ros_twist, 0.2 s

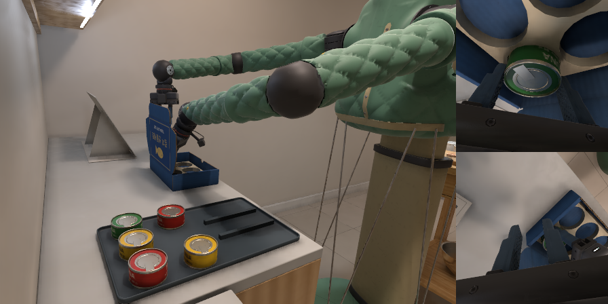R 803 -383 1022, -3 12 -99, -93 35 7, 28. L 812 -239 895, 39 -23 -89, 51 86 0, 64. Base. Camera 904 800 1204, -30 -92 -25, -95 30 5

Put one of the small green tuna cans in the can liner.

right_twist: {linear: {x: 0.000, y: -0.002, z: -0.001}, angular: {x: 0.00, y: 0.00, z: 0.00}}
right_gripper: {position: 0.028}
left_twist: {linear: {x: 0.014, y: -0.007, z: -0.036}, angular: {x: 0.16, y: 0.27, z: 0.00}}
left_gripper: {position: 0.055}
cmd_vel: {linear: {x: 0.000, y: 0.000}, angular: {z: 0.00}}
